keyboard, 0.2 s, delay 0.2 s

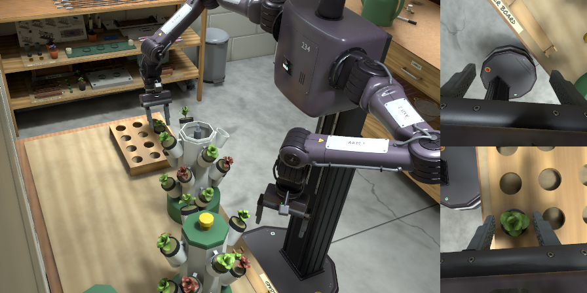R -146 1055 1455, 20 88 -43, -91 0 -42, 55. L 239 949 875, 0 100 0, -94 0 34, 110. Base. Camera 1138, 5 62 78, 100 -8 0

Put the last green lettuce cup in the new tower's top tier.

R> f3
